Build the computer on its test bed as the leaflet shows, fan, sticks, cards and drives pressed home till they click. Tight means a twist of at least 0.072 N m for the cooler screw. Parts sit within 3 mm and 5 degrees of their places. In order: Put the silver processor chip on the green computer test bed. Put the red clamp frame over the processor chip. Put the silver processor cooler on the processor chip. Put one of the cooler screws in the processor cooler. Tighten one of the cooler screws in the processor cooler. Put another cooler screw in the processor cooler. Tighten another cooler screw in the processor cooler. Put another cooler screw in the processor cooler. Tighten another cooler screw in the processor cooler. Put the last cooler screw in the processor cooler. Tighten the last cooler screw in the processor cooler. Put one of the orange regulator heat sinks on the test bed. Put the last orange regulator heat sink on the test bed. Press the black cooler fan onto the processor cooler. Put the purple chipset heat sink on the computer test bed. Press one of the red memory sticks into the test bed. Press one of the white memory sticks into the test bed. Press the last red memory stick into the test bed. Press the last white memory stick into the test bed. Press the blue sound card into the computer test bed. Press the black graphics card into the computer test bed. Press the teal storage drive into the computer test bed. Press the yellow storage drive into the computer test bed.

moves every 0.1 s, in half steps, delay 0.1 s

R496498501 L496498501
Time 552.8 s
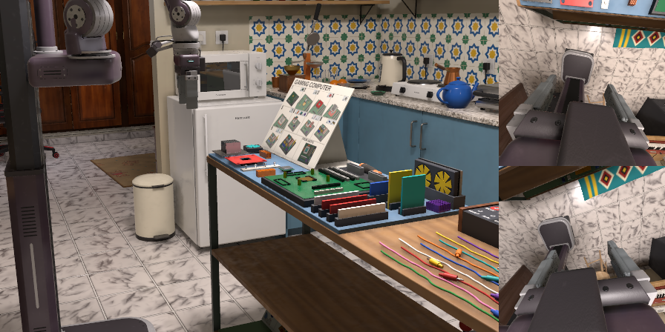C514 R459558655499600500529500404094e431438666 L446559746499600500529500404094e411441758

B502498499
R498498502 L498498502 B508492497
B517485494
B525477491
B532470488
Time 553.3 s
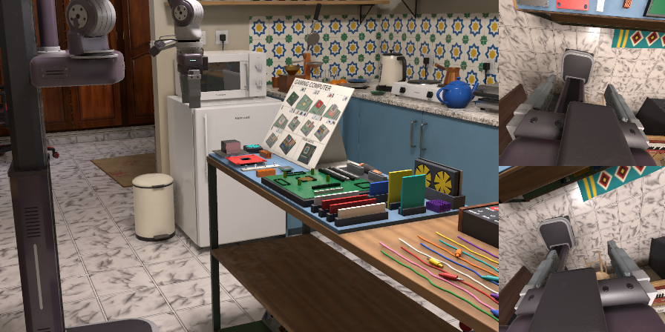C514 R462557651500600500528500404094e434438664 L451558743500600500528500404094e416441755

B537464486
B543459484
B546457483
B547455482
B548453482
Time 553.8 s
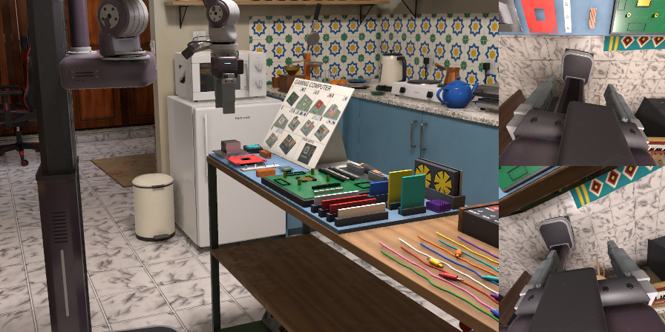C514 R486558631499600501522501402094e456438647 L480559723499600500522500403094e443441739

B547454483
B546457483
B541461484
B536466487
R491494506 B530471489
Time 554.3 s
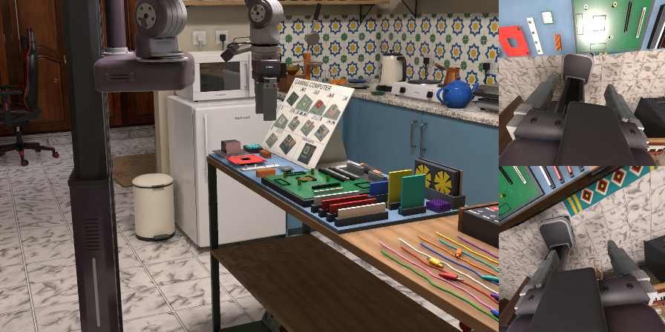C514 R511559607499600501516501401094e481438625 L510559699499600500516501401094e474441718

B524478491
L495498503 B515486494
B507494497
hold
hold
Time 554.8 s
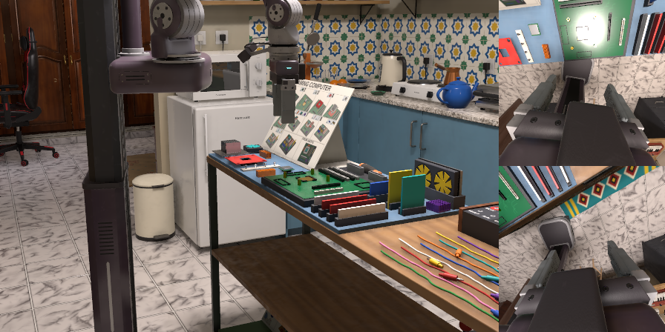C514 R519558598499600501514501401094e492438615 L520559690499600501514501401094e487441708

hold
hold
hold
hold
hold
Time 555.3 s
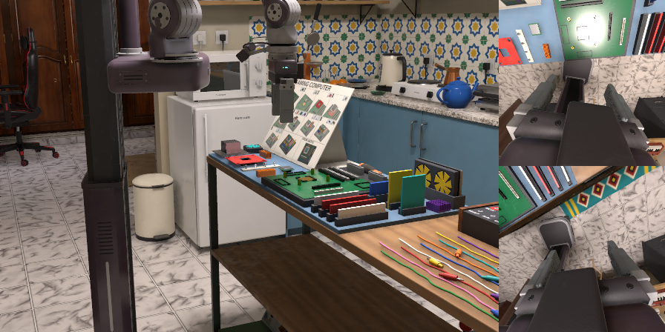C514 R518558599499600501514501401094e492438615 L520559691499600500514500401094e487441708

hold
L499520525500496498500
L504544548500494498460
L509562565500492498460
L511570575500490498468
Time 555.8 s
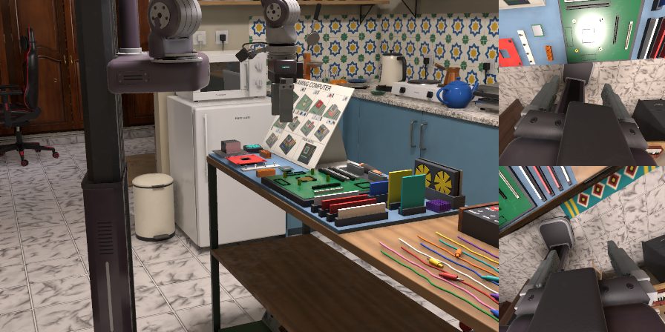C514 R518558599499600501514501401094e492438615 L520565697500600500517500401067e491444710

L508574580500488498500
L506576582500488500500
L507574584500488500500
L508574582502488498500
L506574582502488498500
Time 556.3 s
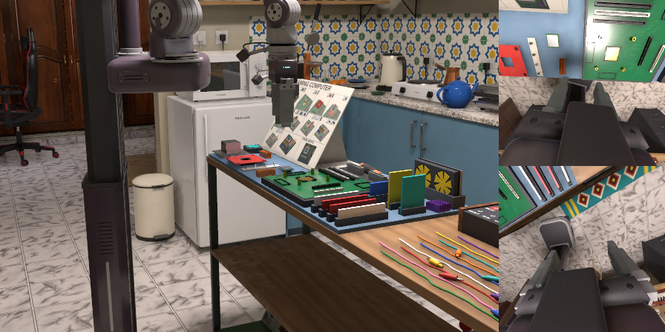C514 R518558599499600501514501401094e492438615 L523585719499600499527500404050e505458721

L508574582502488498500
L509576584500488498500
L508572580500490498500
L506560568500492498500
L503546555502492498500
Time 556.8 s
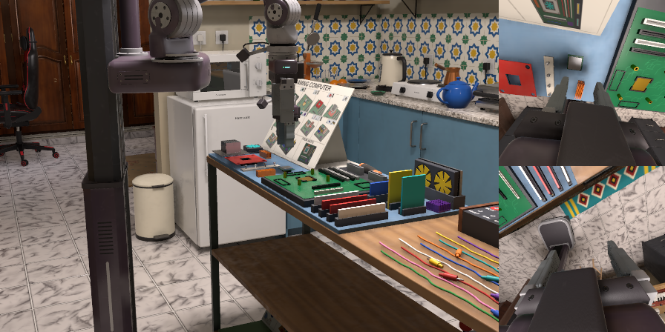C514 R518558599499600501514501401094e492438615 L526606739500600500537500407050e514477737

L500526531
hold
L500498500500500500500
hold
hold
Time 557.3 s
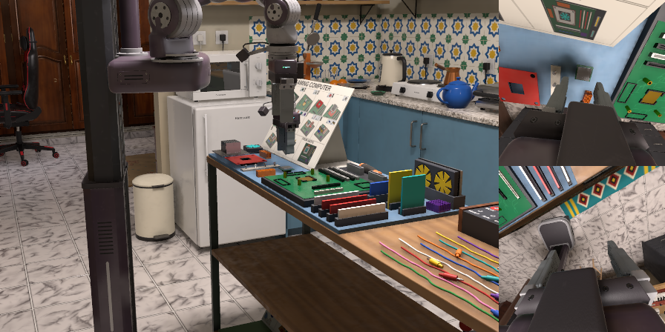C514 R518558599499600501514501401094e492438615 L526610745500600500540500408050e515483743

L498500502
hold
L498508500
L500524498
L499540496
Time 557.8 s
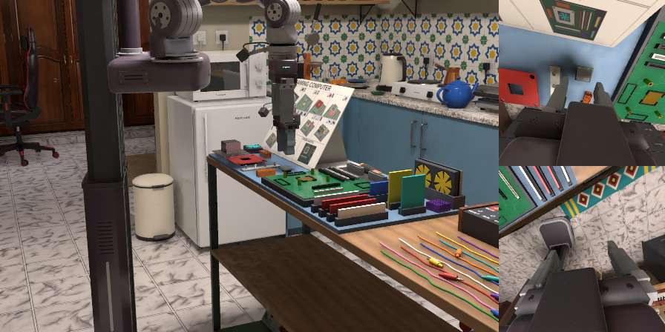C514 R518558599499600500514501401094e492438615 L526612745500600500540500408050e515484744

L501546496
L500542498
L498536498
L498524500
L498510500
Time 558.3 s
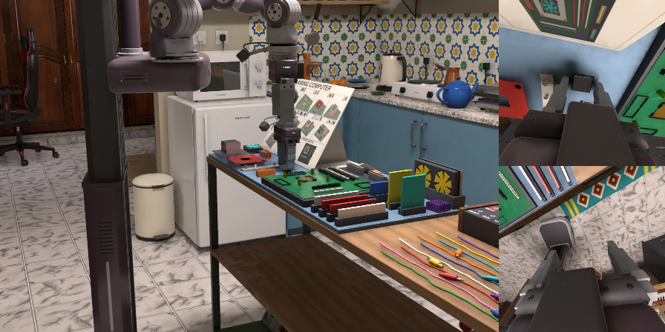C514 R518558599499600500514501401094e492438615 L527623744500600500539500408050e516495743

hold
hold
L498498500500500500460
L498498500500500500460
L498498500500500500460
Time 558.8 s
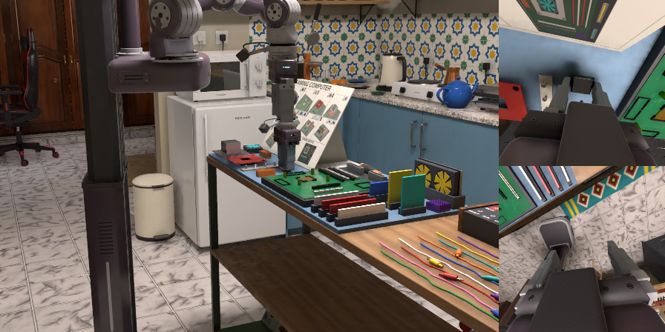C514 R518558599499600501514501401094e492438615 L527624744500600500540500408033e516497743

L498498500500500498490
L498498500500500498490
L500498502500500500490
hold
hold
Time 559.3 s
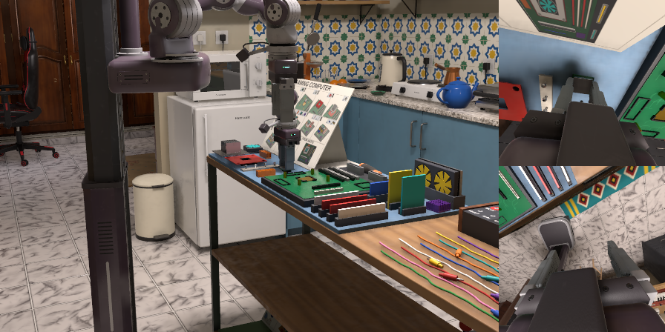C514 R518558599499600501514501401094e492438615 L527624744500600500540500408033e516497743

hold
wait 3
L496498501
hold
L496498501
hold
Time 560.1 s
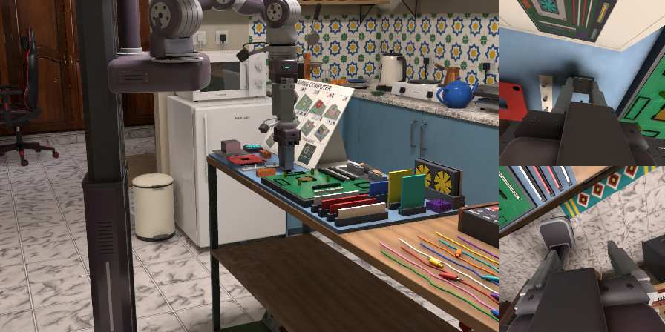C514 R518558599499600500514501401094e492438615 L527624744500600500539500408033e516497743

hold
hold
L498484500
L499470496500496500500
L504462479500480500500
Re498500500 L510462457500460500500e513464463
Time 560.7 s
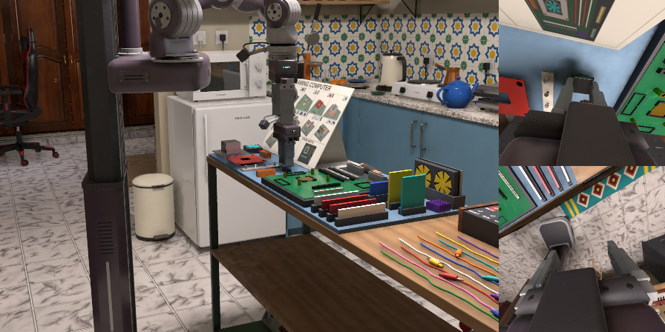C514 R518558599499600500514501401094e492438615 L527620743500600500542500409033e516494743

Re498502500 L514468440500444500500e520470449
L517480431500436500500
L520486429500434500500
L523488430500432500500
L523490430500432500500
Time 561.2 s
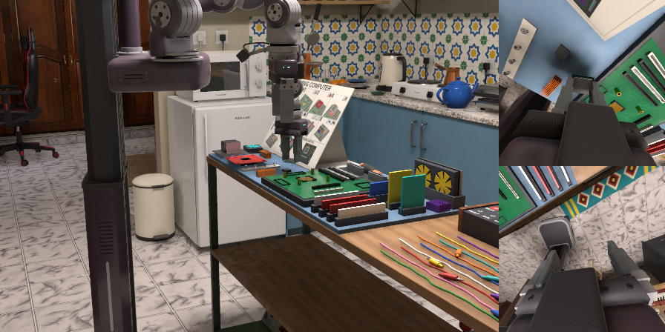C514 R518558599499600500514501401094e492438615 L531614726501600500583499445033e520487729

L520490429500432502500
L520490429500432500500
L519492431500432498500
L517496431500432500500
L515502434498434500500
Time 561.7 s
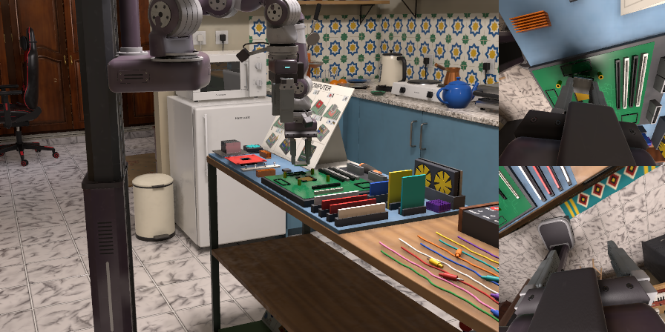C514 R518558599499600500514501401094e492438615 L536612707500600501600500505033e518486713

L514516446498446498500
L509526465498464498500
L503520483500482500500
L499506496500494500500
hold
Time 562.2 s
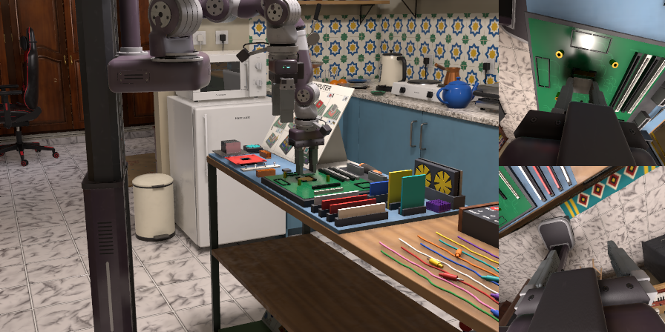C514 R518558599499600501514501401094e492438615 L539616696500600501592500539033e517492705

hold
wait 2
L497500505
L495504507
L495508507
L496510503
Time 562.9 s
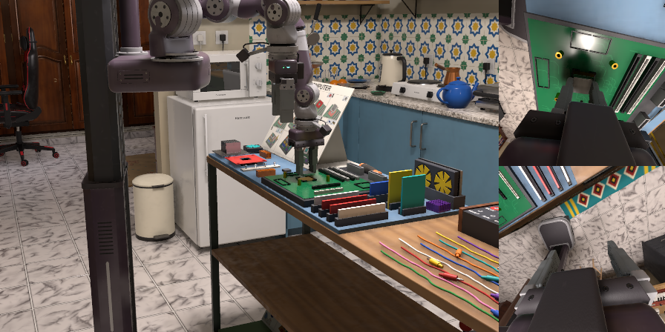C514 R518558599499600501514501401094e492438615 L539617697500600501592500540033e517493705

L496508501
L498506500
hold
L502500502
hold
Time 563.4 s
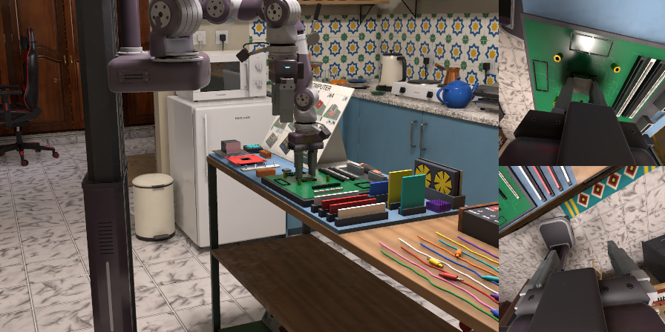C514 R518558599499600501514501401094e492438615 L539619697500600501592500540033e517495705

L500500500
L498502500
L496504501
hold
hold
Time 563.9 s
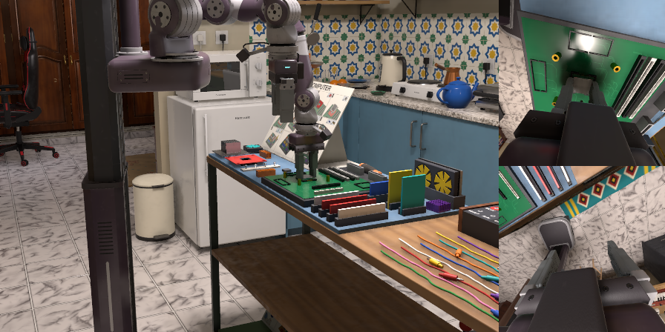C514 R518558599499600501514501401094e492438615 L539620697500600501592500540033e517496705

L496498503
hold
L498498502500500500510
hold
hold
hold
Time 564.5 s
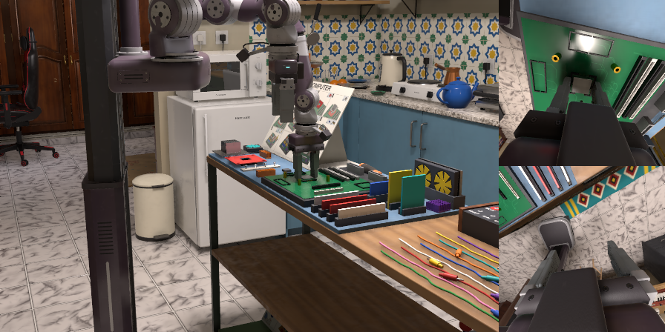C514 R518558599499600501514501401094e492438615 L539620697500600501592500540043e517496705

L496488501
L495478505500502498500
L484470524500516498500
L471466547498530500511
L455474572500544500500
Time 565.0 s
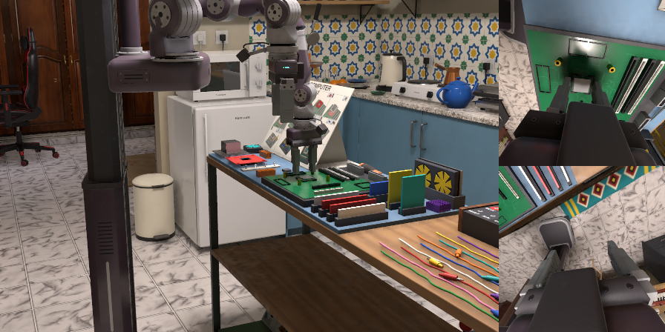C514 R518558599499600501514501401094e492438615 L537615700501600500595499532043e517491706

L446484588500552500500
L441492593500556502500
L441496593500558502500
L443496591500560500500
L445496593502560500500
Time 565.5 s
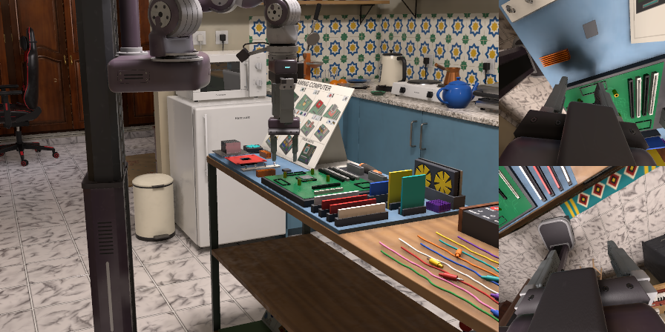C514 R518558599499600501514501401094e492438615 L523612723500600499598499483054e519484723

L444496595502558502500
L442496595502558502500
L442496595502558500500
L442496595502558500500
L441496593502558500500
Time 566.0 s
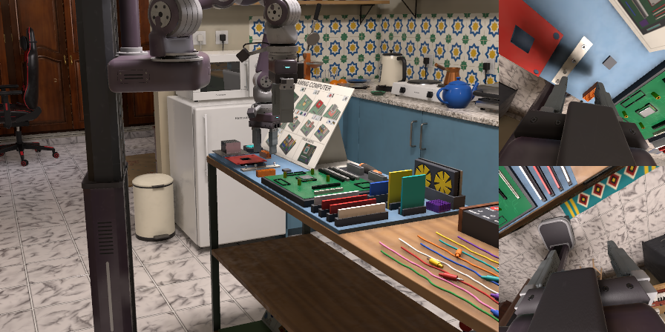C514 R518558599499600501514501401094e492438615 L508611748501600499575499434054e516483749

L443496591502556502500
L452498577504548501500
L463498559502536502500
L480498533502520502500
L492498512
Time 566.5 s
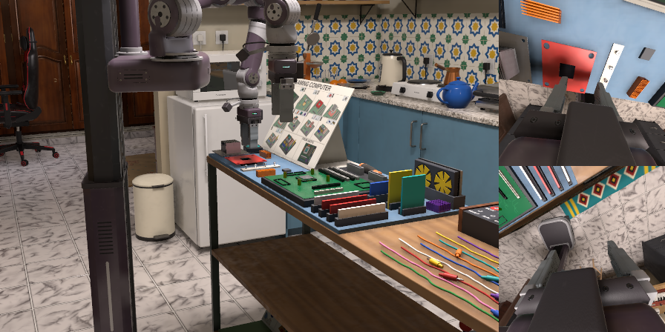C514 R518558599499600501514501401094e492438615 L496610768500600499540499409054e505483774

hold
hold
hold
hold
L500518498
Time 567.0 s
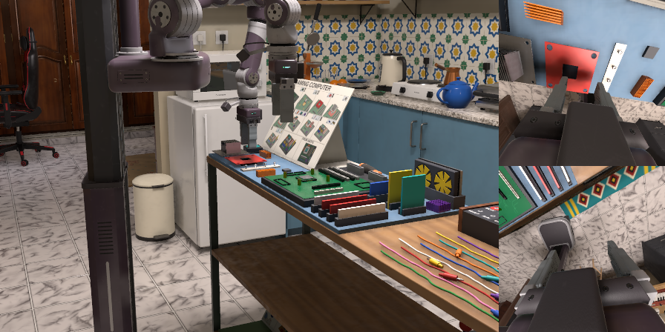C514 R518558599499600500514501401094e492438615 L496610768500600500539500408054e504483775

L501536494
L502544491
L502544491
L499540496500500498500
L498530498
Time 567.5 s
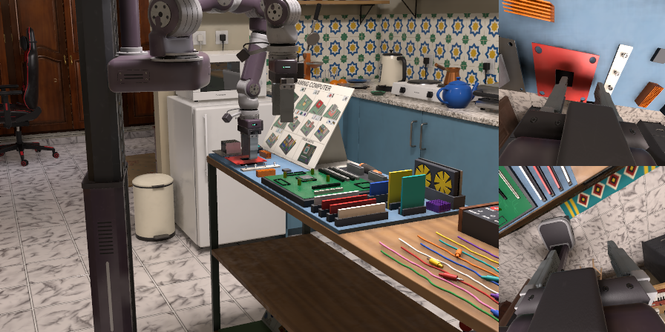C514 R518558599499600500514501401094e492438615 L497620766499600500539500408054e507492774

L498516500
hold
hold
L500498498500500500460
L498498498500500500460
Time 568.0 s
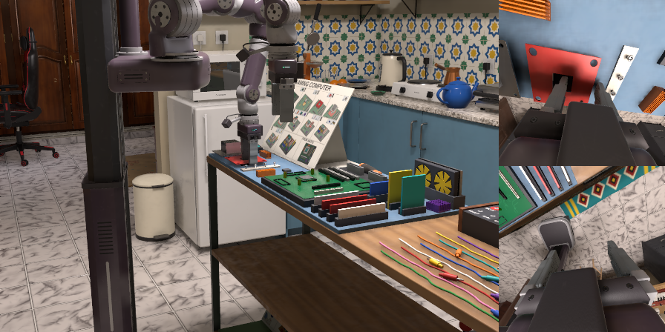C514 R518558599499600500514501401094e492438615 L497623767500600500540500408054e507497774

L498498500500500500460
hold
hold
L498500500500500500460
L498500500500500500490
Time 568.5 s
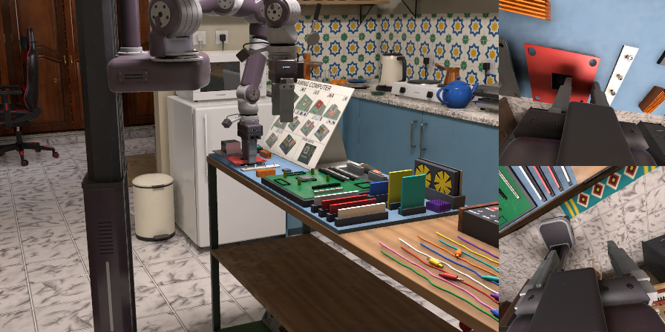C514 R518558599499600500514501401094e492438615 L497623767500600500540500408038e507497774

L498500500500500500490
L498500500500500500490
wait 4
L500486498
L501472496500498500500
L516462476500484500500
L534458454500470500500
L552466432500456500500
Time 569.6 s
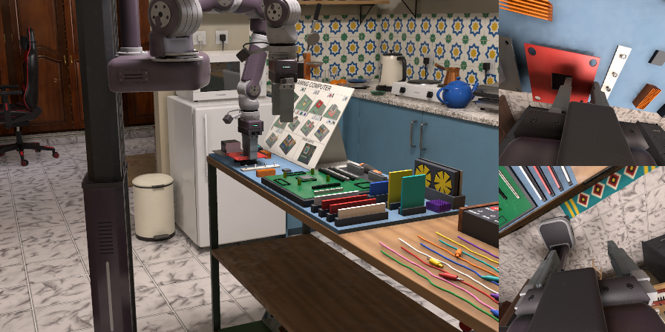C514 R518558599499600500514500401094e492438615 L498618765500600500544500410038e508492771

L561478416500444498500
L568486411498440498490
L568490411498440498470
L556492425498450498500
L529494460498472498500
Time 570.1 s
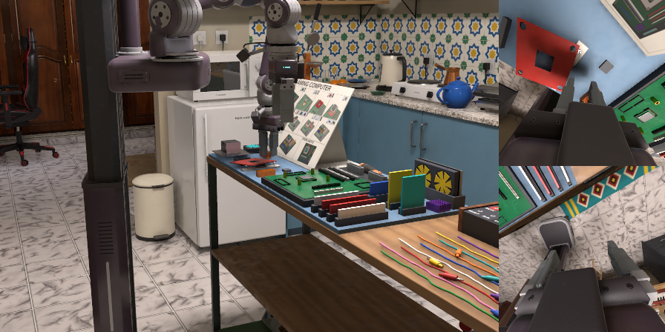C514 R518558599499600500514500401094e492438615 L514613744500600501581501442023e517485745

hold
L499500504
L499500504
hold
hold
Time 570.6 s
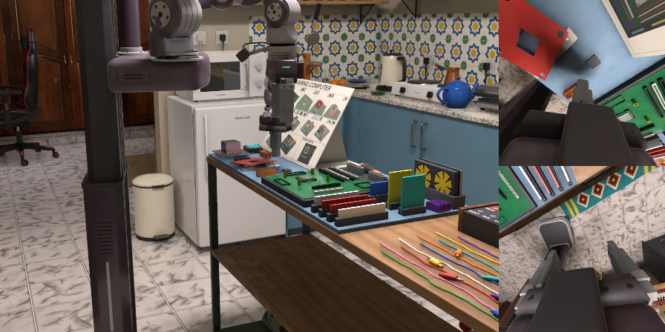C514 R518558599499600500514501401094e492438615 L518612739500600500588500452000e518485739

L490498510500506500500
L477496529500516500540
L468496543500526500540
L463496550500530500540
L461496551500530500515
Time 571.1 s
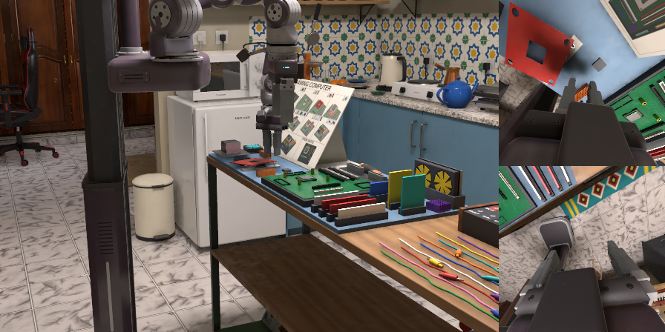C514 R518558599499600501514501401094e492438615 L515612744500600500582500443039e517484745

L462496546498528498500
L468496541493526495500
L473496536489522494500
L480496524491514496500
L490498510
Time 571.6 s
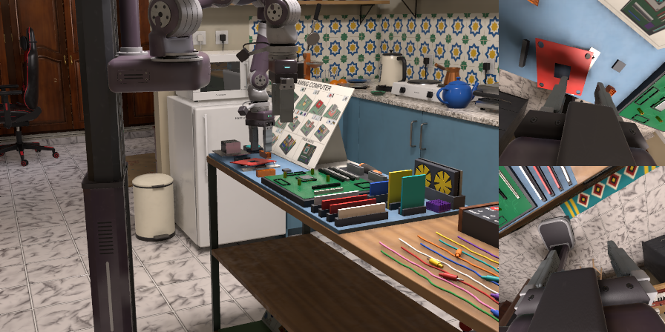C514 R518558599499600501514501401094e492438615 L506611755503600493565493424054e511484763

L498498500500502500500
L500498498
hold
L498510498
L499528496
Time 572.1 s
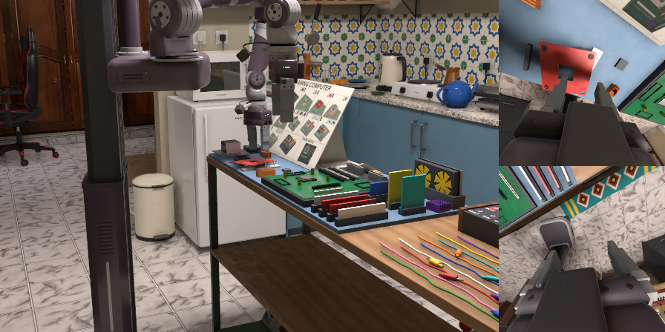C514 R518558599499600501514501401094e492438615 L505611756503600492563491423054e510484765

L501538496
L501536496
L501532496
L499526496
L498518498
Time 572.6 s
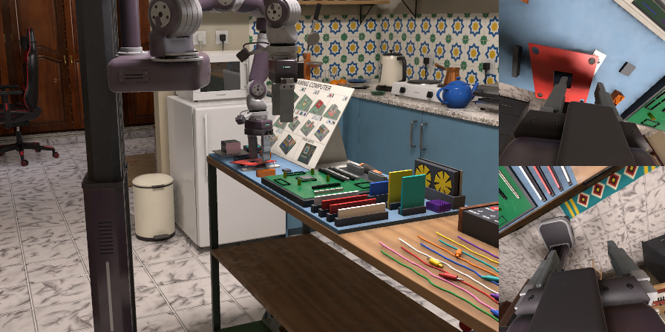C514 R518558599499600500514501401094e492438615 L506620755503600492563492423054e511493765

hold
hold
L500498500498500500460
L500498500498500500460
L498498500500500500460
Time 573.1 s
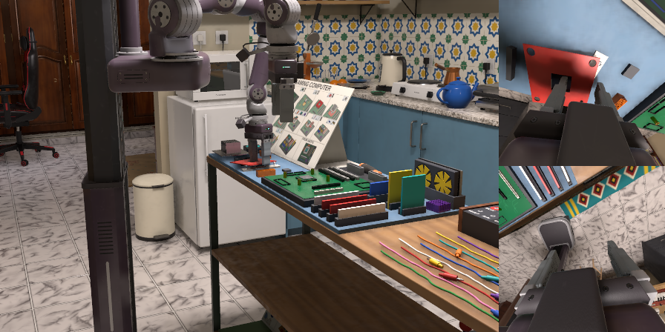C514 R518558599499600500514501401094e492438615 L506622755503600491563491423042e512495765

L498498500500500500490
L498498500500500498490
L498498500500500498490
L498498498500500500500
hold
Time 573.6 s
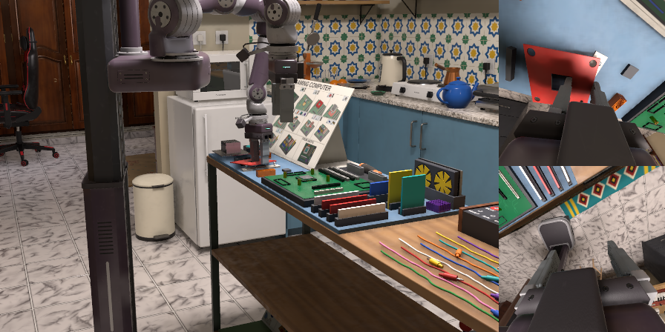C514 R518558599499600500514501401094e492438615 L506622755504600491563491423038e511495765

L498500500
hold
hold
L498496500
L498478500
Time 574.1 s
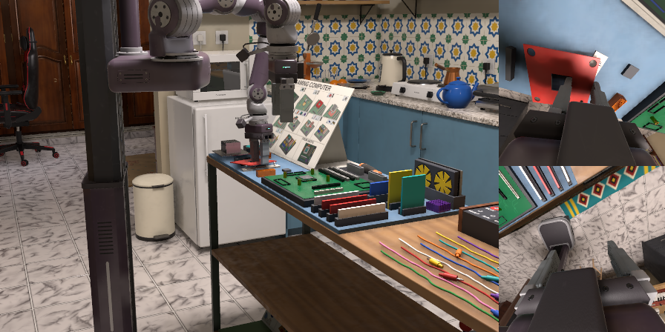C514 R518558599499600500514501401094e492438615 L506622755503600491563491423038e512495765

L502462498502498500500
L514456481509486504500
L530458457516470509500
L550468433512456508500
L561480416502446502500
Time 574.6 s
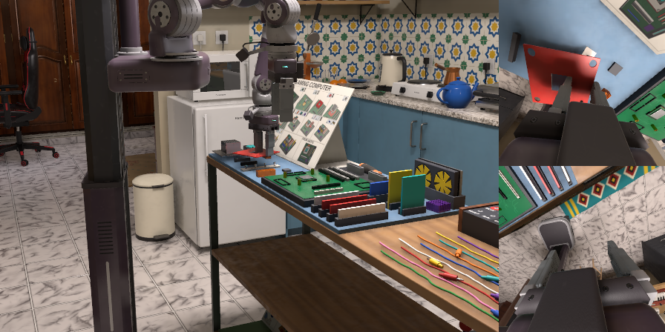C514 R518558599499600500514500401094e492438615 L510613749500600499574499433038e514486755

L566488413500442498500
L566492413498442498500
L566492415498442498500
L566492415498442500500
L566492413500440500500
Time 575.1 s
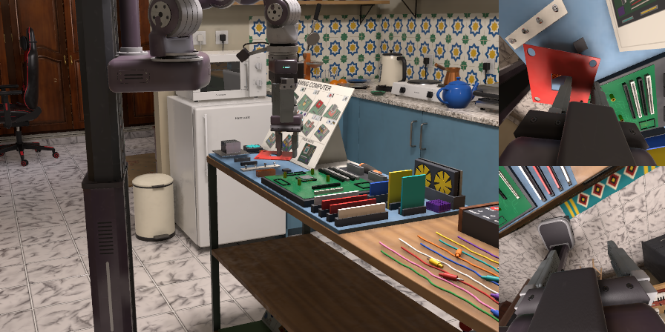C514 R518558599499600500514500401094e492438615 L528611726500600500598500480038e518483729

L568492413500440498500
L568496415500442498500
L563504420498446498500
L547518439498458498500
L528530466498474498500
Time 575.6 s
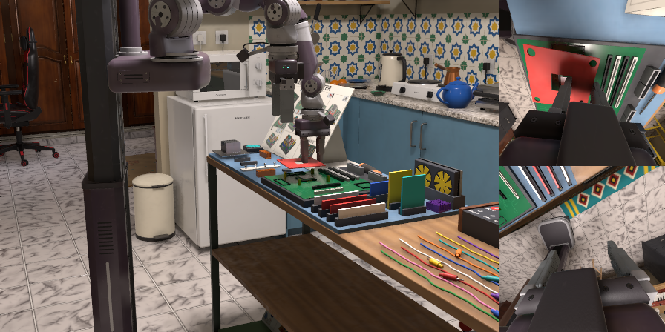C514 R518558599499600501514501401094e492438615 L546611703500600500595500532038e518488712

L513522485498488498500
L504508499
hold
hold
hold
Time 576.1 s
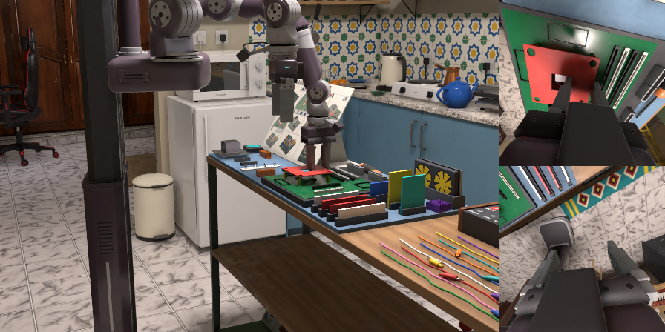C514 R518558599499600501514501401094e492438615 L548615699500600499592500540038e518494709

hold
hold
L499498504
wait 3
L495500505
L493502507
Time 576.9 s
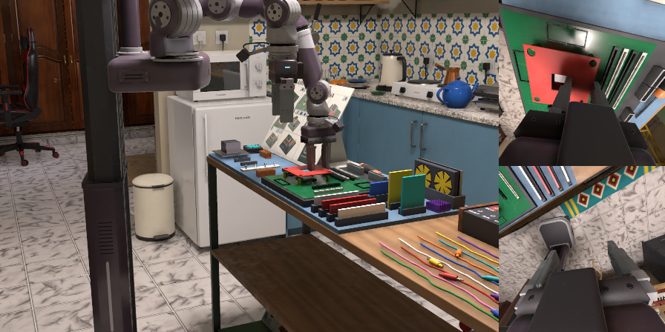C514 R518558599499600501514501401094e492438615 L548615700500600499592500540038e518494710

L495506505
L496506503
L498506502
L498504500
L498506500
